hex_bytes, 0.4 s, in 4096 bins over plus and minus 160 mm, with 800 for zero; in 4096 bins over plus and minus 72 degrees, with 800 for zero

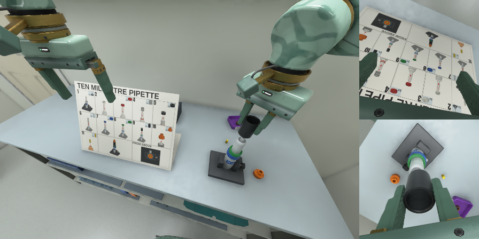R 186 232 215, 0 100 1, -63 -1 78, 35. L -228 165 253, 0 100 0, -99 0 11, 110. Base. Camera 485, 0 70 71, 100 0 0

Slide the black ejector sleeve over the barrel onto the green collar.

8117DD830800800800C5E800800800800800800000800800800
